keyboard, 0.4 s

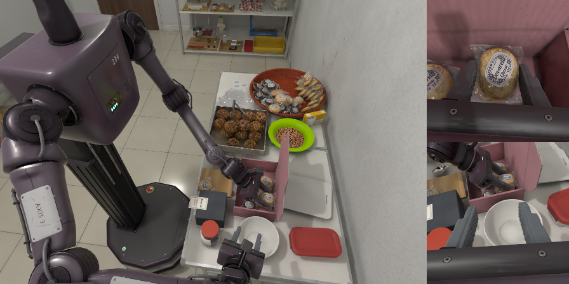R 80 732 257, 31 52 80, 93 0 -36, 50. L 186 925 475, 68 69 -23, -32 0 -95, 49. Base. Camera 971, -2 77 64, 100 3 0

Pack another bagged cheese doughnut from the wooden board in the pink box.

L> z33
